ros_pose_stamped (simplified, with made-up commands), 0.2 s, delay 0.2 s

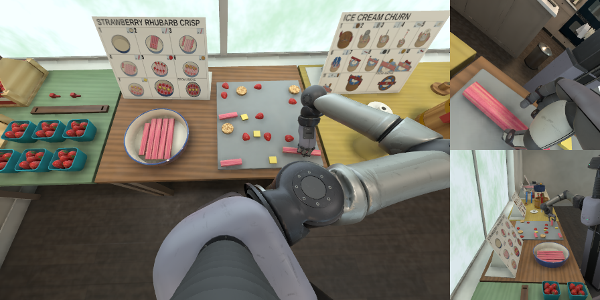R 176 -402 45, -9 -14 -99, -85 53 0, 23, tips 13 15 104, 13 64 105, 6 36 62, -8 34 55. Base. Head -26 67. Camera 102 -28 580, 35 -17 -92, -44 -90 0
pose: {position: {x: 0.1758, y: -0.4022, z: 0.0454}, orientation: {x: 0.485, y: -0.870, z: 0.040, w: 0.074}}
gripper: {position: 0.0229}
thumb: {thumb_x: 0.0127, thumb_y: 0.0147, thumb_z: 0.1042}
index: {index_x: 0.0130, index_y: 0.0643, index_z: 0.1049}
middle: {middle_x: 0.0056, middle_y: 0.0362, middle_z: 0.0624}
ring: {ring_x: -0.0082, ring_y: 0.0339, ring_z: 0.0553}
base: {forward: 0.0000, left: 0.0000, turn_left: 0.000}
head: {pan: -0.454, tilt: 1.169}

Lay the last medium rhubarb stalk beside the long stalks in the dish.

pose: {position: {x: 0.1764, y: -0.4027, z: 0.0283}, orientation: {x: 0.486, y: -0.870, z: 0.042, w: 0.072}}
gripper: {position: 0.0252}
thumb: {thumb_x: 0.0128, thumb_y: 0.0129, thumb_z: 0.1041}
index: {index_x: 0.0130, index_y: 0.0656, index_z: 0.1047}
middle: {middle_x: 0.0056, middle_y: 0.0362, middle_z: 0.0625}
ring: {ring_x: -0.0082, ring_y: 0.0343, ring_z: 0.0550}
base: {forward: -0.0001, left: 0.0000, turn_left: 0.000}
head: {pan: -0.454, tilt: 1.167}
